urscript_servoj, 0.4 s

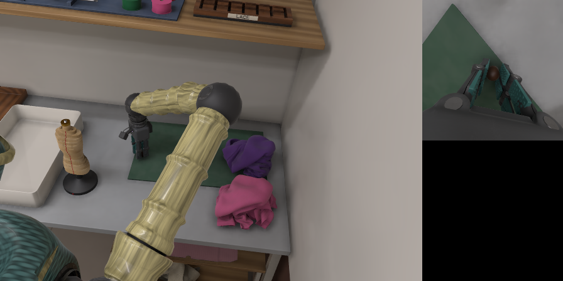R joints 118 19 44 93 -60 -56 -75, 794 -56 35, 0 0 -100, 78 62 0, 24. Torso joints 562. Base. Camera -204 -415 1058, 74 6 -67, 15 -99 8
servoj([2.0524, 0.3317, 0.7651, 1.6196, -1.0542, -0.9800, -1.3074])
rq_move(200)
set_torso([0.562])
set_base([0.000, 0.000, 0.0000])

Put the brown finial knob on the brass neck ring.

servoj([2.0528, 0.3346, 0.7699, 1.6193, -1.0555, -0.9854, -1.3075])
rq_move(218)
set_base([0.000, 0.000, 0.0002])
